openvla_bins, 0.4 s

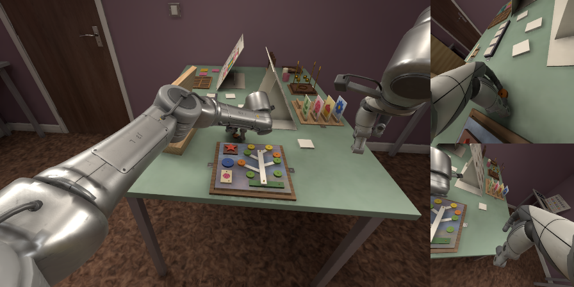R 321 -1 469, 1 79 61, 55 -51 66, 24, tips 15 23 122, 17 79 124, 6 47 80, -11 43 71. L 94 -31 902, 0 79 61, 60 49 -63, 10, tips 17 -33 122, 18 -72 123, 7 -47 75, -11 -43 67. Base. Head 23 37. Camera 527, 0 -79 -61

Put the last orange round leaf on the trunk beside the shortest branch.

128 128 128 128 128 128 59 128 128 128 128 128 128 128 128 128 128 128 128 128 121 122 128 128 128 0 128 128 128 128 128 128 128 128 126 128 127 126 128 128 128 128 128
